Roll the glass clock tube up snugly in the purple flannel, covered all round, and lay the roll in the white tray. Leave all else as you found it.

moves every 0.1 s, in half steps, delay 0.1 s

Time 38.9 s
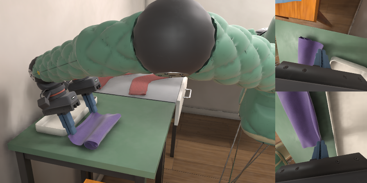C523 R462614462532594490410534527002e523572567 L451614425532594491410534528002e517517344

hold
R502496501501500498514 L502494501498500499514
R502494501 L502492501
R499486502500500503500e496490486 L499486502500500503500
R498476506501500508500 L497476503502500507500
R504460520504500517500 L502462510504500511500
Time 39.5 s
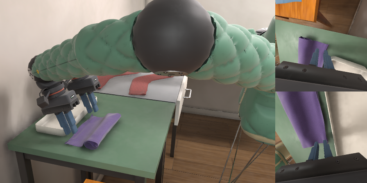C523 R461612462530595491409532527016e523569568 L450611425531595491409532528016e517516344

R517452536507500522540 L510452519504500514540
R538454557507500522540 L526460525502500513540
R562464572506500521522e526478589 L541474525502500510520
R575474581504500517500e534484598 L550488522e505508491
R582476579505500512500 L550494519502500501500
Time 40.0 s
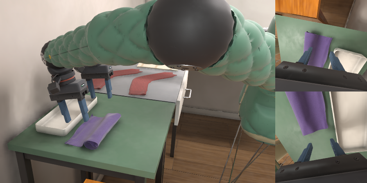C523 R472602477512599496405513529059e528561588 L457604430522597493407523528057e522514340

R583478578505500510500 L549500516502500501500
R583478578504500511500 L549498516
R581478578502500510500 L551498518500500503500
R574480570503500508500e543488572 L547496517
R558484556503500505500 L535496512502500501500
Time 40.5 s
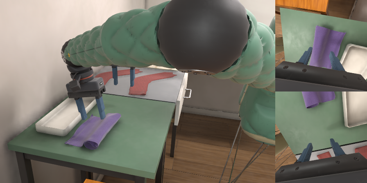C523 R492597497502600499404502529059e541557612 L469604435520598493406521529057e525514337

R536488534502500504500 L523498507
R518494516
hold
hold
hold
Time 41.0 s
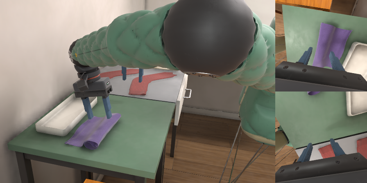C523 R497596501500600500404500529059e544556617 L472605436520598494406521529057e526514336

L508504507
L509516511
L509532514
L512542513
L513546509
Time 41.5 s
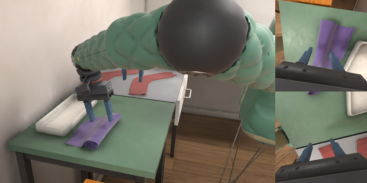C523 R497596501500600500404500529059e544556617 L473610438520598494406521529057e524515338

L511540502
R504496501 L508530499
L508518499
L506508500
hold
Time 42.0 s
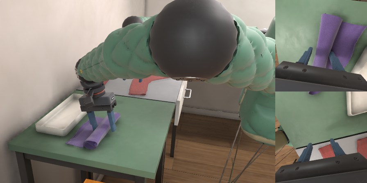C523 R497596501500600500404500529059e544556617 L475619438520598494406521529057e522517339

hold
L502496501500500500473
hold
hold
hold
hold
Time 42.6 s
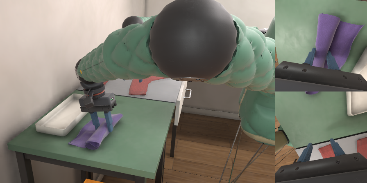C523 R497596501500600500404500529059e544556618 L475619438520598494406521529036e522517339

hold
L500490506500500503492
L496480510500500506500
L487468524502500510500
L479460540505498515500
L464458559507498522500e476480537
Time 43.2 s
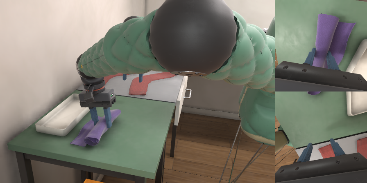C523 R497596501500600500404500529059e544556618 L472614442514599496405514528034e522514341

L454462574507498525500e467478551
L448470582506496527500e460474564
L450478579507496525500
L462484562507498519500
L477488538505498512500
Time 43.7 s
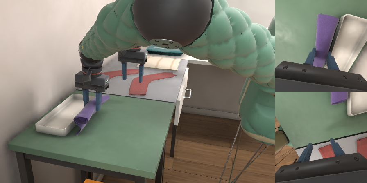C523 R497596502500600500404500529059e544556617 L460607461493600502404493526034e515507353

L491492516502498507500
hold
L502496501
hold
hold
